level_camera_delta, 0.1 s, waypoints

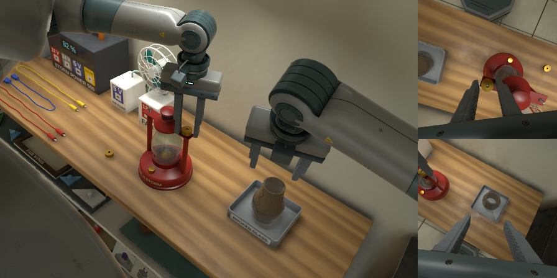R 182 501 490, 12 92 37, 95 0 -30, 72. L 10 598 689, 0 100 -1, -98 0 19, 35. Camera 793, 7 67 74, 99 -11 0

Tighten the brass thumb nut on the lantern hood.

R500500500500499500500 L500499500500431500500
